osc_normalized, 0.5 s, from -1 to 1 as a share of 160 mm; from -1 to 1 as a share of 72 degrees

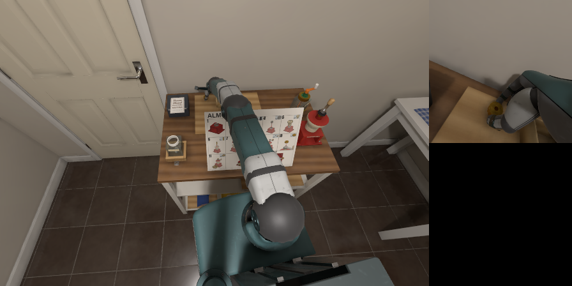R 847 40 876, 8 25 -97, 95 -31 0, 15, tips 15 26 124, 15 66 126, 7 44 73. Base. Head -12 58. Camera 7 159 1702, 51 -10 -85, -20 -98 0

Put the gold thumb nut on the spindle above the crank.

[-0.048, -0.058, 0.201, 0.000, 0.000, -0.004, 1.00, 0.005, 0.008, 0.000, 0.002, -0.007, -0.004, 0.001, 0.001, -0.024, 0.000, 0.000, 0.000, 0.000, 0.000]
